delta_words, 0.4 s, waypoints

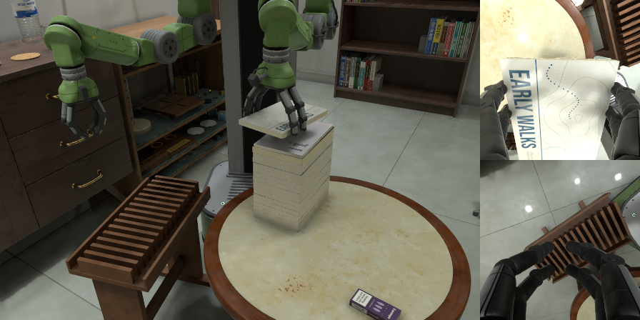R -429 438 974, 0 100 0, 77 0 64, 15, tips 18 -16 146, 18 16 146, -18 15 147, -18 -15 147. L 70 389 893, -2 100 1, -74 -2 68, 126, tips 19 73 146, 18 -73 146, -18 -73 146, -18 73 146. Base. Camera 1150, -2 49 87, 100 4 0

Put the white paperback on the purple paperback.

R right 0 tipaway 0 open 1t500500500i500500500m500500500r500500500 L right 43 down 18 away 24 tipaway 1 ccw 10 close 11t500475505i499537506m499542506r499452504 B500500500
